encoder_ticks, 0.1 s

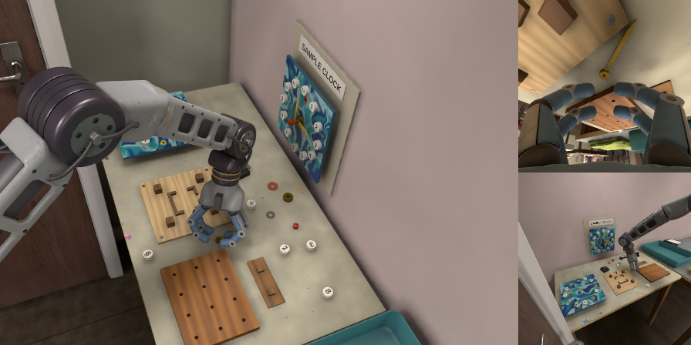R joints -22 52 80 -13 69 65, 850 169 832, -24 -32 -91, 80 -59 -1, 24, tips 18 -20 131, 18 20 131, -18 20 131, -18 -20 131. Torso joints 371. Base. Camera 630 -412 1723, 32 60 -73, 91 -40 7
1797,2635,2961,1904,2838,2790,24,18,-20,131,18,20,131,-18,20,131,-18,-20,131,371,0,0,2048

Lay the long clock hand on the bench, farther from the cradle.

1797,2637,2961,1903,2835,2790,24,18,-20,131,18,20,131,-18,20,131,-18,-20,131,371,0,0,2048
